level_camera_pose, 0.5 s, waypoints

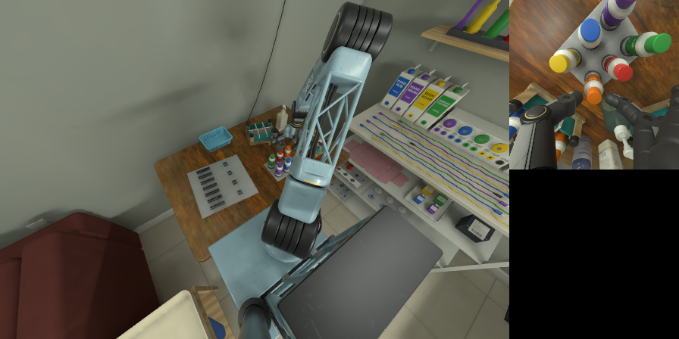R 223 816 745, -4 100 0, -98 -4 22, 37, tips 0 -32 176, 30 124 157, 0 29 178, -30 123 159. Camera 948, 0 82 57, 100 0 0
R556704436496600500402496522037t500500500i500500500m500500500r500500500

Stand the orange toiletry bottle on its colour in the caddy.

R556706436496600500402496522029t500504500m500494500r500503498
